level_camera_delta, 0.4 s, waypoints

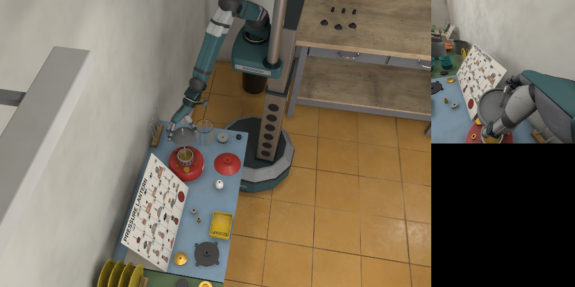R -149 1491 1110, 15 87 -47, -91 -7 -41, 96, tips 16 -9 123, 22 115 120, 3 103 128. Base. Camera 1763, 0 81 58, 100 0 0

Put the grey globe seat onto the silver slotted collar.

R500590501500500500492t499508502i500502500m500489502 B500500500
